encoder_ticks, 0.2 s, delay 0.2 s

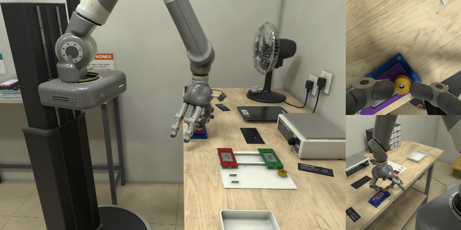R joints -24 28 -9 125 1 32 111, 474 124 42, 0 0 -100, -34 -94 0, 18, tips 0 -24 158, 30 110 168, 0 18 160, -30 110 168. Torso joints 822. Camera 705 -758 459, -33 87 -38, 94 35 -1
1772,2372,1951,3468,2055,2408,3310,18,0,-24,158,30,110,168,0,18,160,-30,110,168,822

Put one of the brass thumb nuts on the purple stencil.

1904,2373,2099,3463,1904,2409,2864,27,0,-27,158,30,113,166,0,23,160,-30,113,166,823
